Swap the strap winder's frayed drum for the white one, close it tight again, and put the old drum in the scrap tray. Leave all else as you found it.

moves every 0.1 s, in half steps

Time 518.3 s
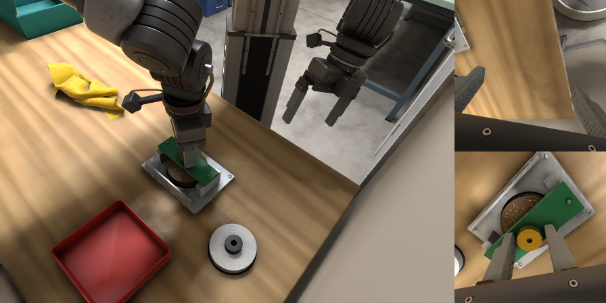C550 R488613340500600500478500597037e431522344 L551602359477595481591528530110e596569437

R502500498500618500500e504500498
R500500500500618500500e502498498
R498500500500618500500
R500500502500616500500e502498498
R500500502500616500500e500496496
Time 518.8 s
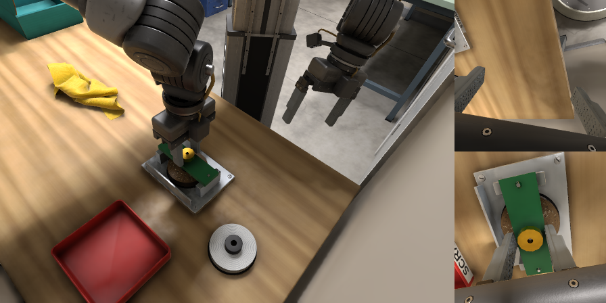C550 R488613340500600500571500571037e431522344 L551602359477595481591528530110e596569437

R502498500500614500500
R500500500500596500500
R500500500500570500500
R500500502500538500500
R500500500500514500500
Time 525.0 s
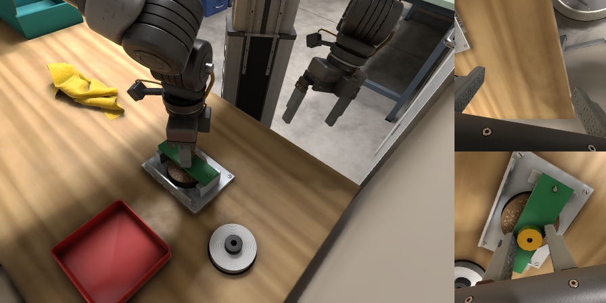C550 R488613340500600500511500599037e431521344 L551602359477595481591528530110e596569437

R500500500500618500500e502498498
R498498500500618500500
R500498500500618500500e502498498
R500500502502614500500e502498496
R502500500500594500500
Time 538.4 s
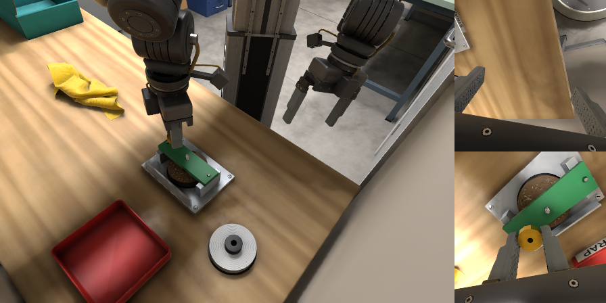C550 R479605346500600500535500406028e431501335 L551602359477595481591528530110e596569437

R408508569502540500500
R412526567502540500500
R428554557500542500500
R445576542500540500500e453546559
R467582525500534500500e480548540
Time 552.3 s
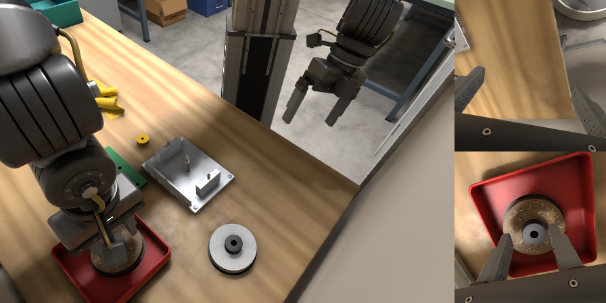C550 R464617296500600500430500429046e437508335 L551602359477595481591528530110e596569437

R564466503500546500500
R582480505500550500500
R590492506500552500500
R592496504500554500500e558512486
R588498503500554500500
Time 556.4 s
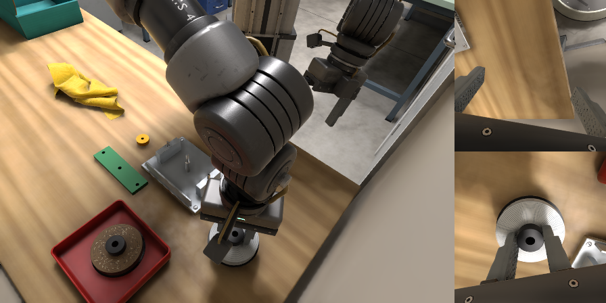C550 R512613300500600500401500516031e469516332 L551602359477595481591528530110e596569437

R461430568502462500500
R448456589502458500500e401468502
R441480598502458500500e411472507
R438496606502458500500e414484515
R443500605502458500500e421496522
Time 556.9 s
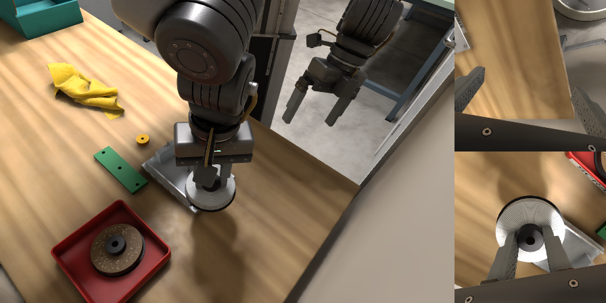C550 R499603320500600499402500482031e446509332 L551602359477595481591528530110e596569437

R445502601502460500500
R451502587502466500500
R463506564502474500500
R478508540500484500500
R490506519500492500500
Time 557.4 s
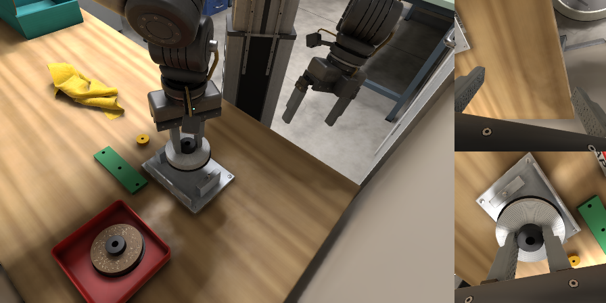C550 R488604339500600500410500457031e433510337 L551602359477595481591528530110e596569437

hold
hold
hold
hold
R500508500
R500518500
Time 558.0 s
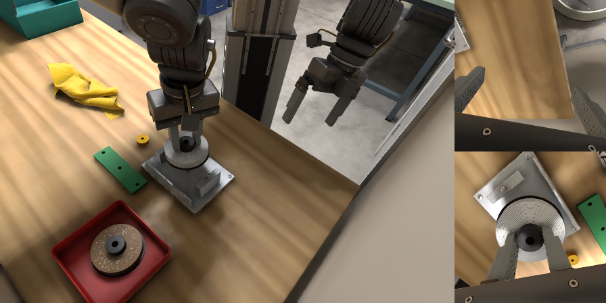C550 R488605340500600500410500456031e432511338 L551602359477595481591528530110e596569437

R500530502
R500534500
R500536500
R502536500
R500536502
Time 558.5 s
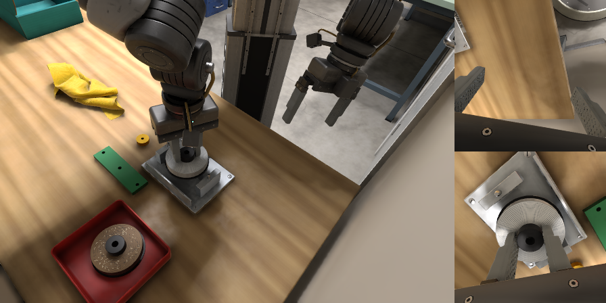C550 R488613340500600500410500456031e433516340 L551602359477595481591528530110e596569437

R500536502
R500532500
R500526502
hold
R500504502
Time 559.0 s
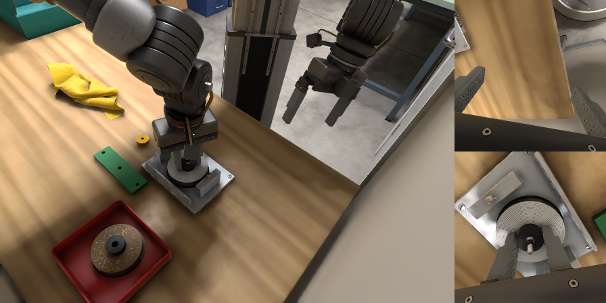C550 R488620340500600500410500456031e434520342 L551602359477595481591528530110e596569437

hold
hold
R498502502502500500514
hold
hold
hold
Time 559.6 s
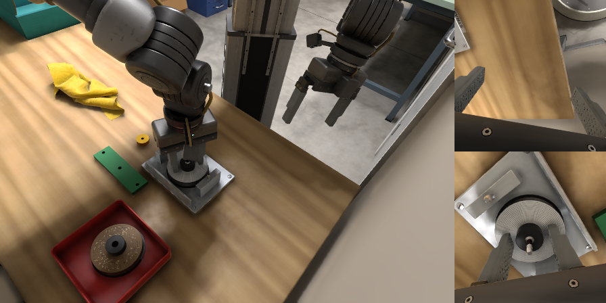C550 R488621340500600500410500456045e434520342 L551602359477595481591528530110e596569437

R500492498
R500480498
R502458500
R502434500
R480428500500494500512
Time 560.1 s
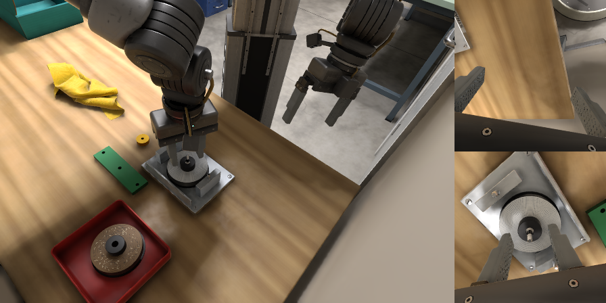C550 R488613340500600500410500456045e433516340 L551602359477595481591528530110e596569437

R444442500500484500500
R409468502500476500500e419452526
R389486500500472500500
R385504500500472500500
R389520500500472500500
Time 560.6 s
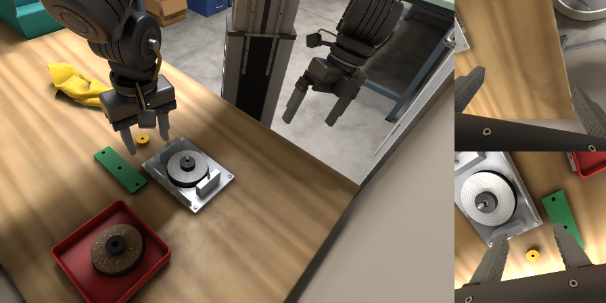C550 R466605339500600500421500439057e414505347 L551602359477595481591528530110e596569437

R407540500500472500500
R432560501500474500500
R462562500500480500500
R482550500500486500500
R496528500
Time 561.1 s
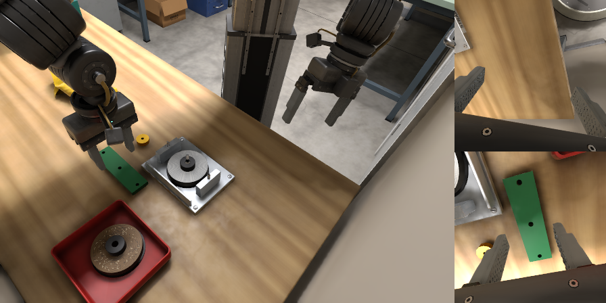C550 R451618339500600500434501425057e406509356 L551602359477595481591528530110e596569437

R500512500
R502502500
hold
hold
R500508500500498500500
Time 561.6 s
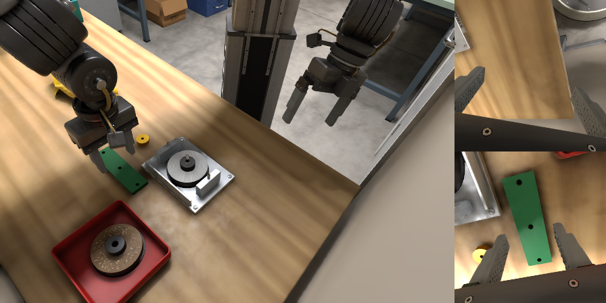C550 R451619339500600500434500425057e406510356 L551602359477595481591528530110e596569437

R500518500
R500530500
R500534500
R500532502
R502524500
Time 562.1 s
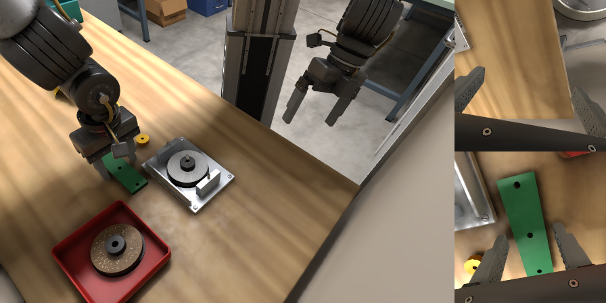C550 R451626339500600500435501424057e409514356 L551602359477595481591528530110e596569437

hold
R500504500
hold
R500500502500500502460
R500500500500500502460
R500498500500500500460
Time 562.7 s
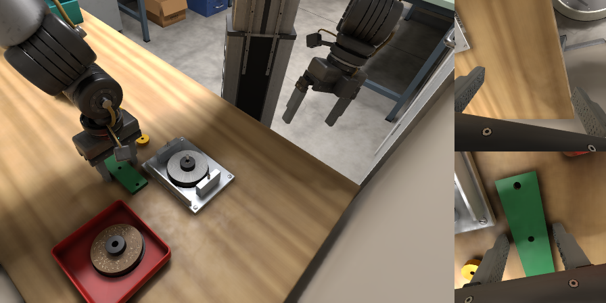C550 R451628339500600500435500424049e410515356 L551602359477595481591528530110e596569437

R500498500500500500460
R500500500500500500490
R500500500500500500490
R500500500500500500490
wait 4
R500486500
R502468500
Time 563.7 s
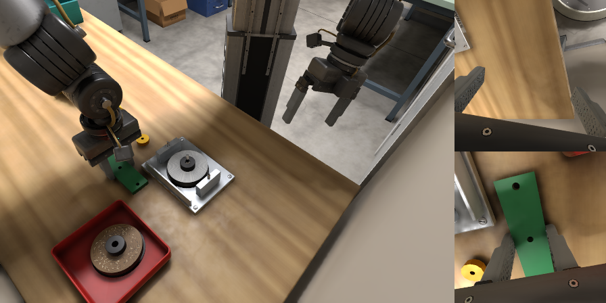C550 R451627339500600500435500424039e409515356 L551602359477595481591528530110e596569437

R506440499
R516420500e485452488
R546416499e507458471
R578430500e537478454
R607458499e569504441
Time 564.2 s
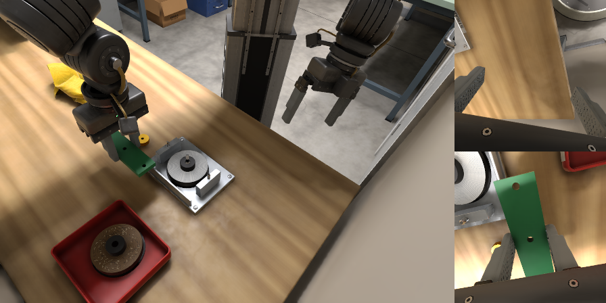C550 R459610340500600500435500424039e409506351 L551602359477595481591528530110e596569437

R617480498500500500500e589514437
R613498500
R600502501
R574506500
R546506501
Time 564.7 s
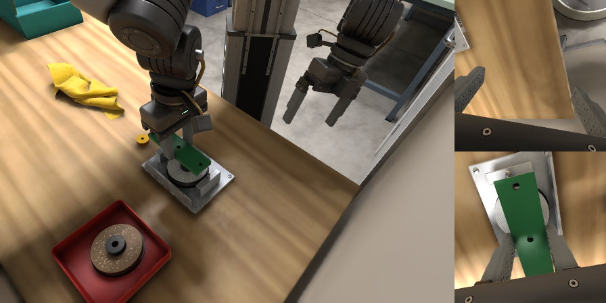C550 R485608340500600500435500424039e431511339 L551602359477595481591528530110e596569437

R520506500
hold
hold
hold
hold
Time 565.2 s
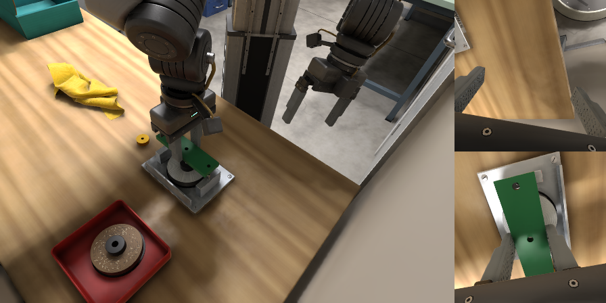C550 R488609340500600500435500424039e433512338 L551602359477595481591528530110e596569437

R500508500
R500518500
R500526500
R500528500
R500526502
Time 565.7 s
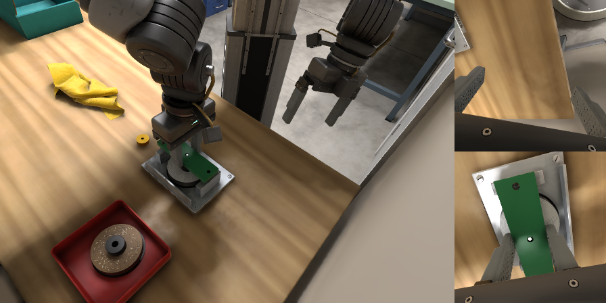C550 R488614340500600500435500424039e434515339 L551602359477595481591528530110e596569437

R500522500
R500514500
hold
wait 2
R500500500500500500514
hold
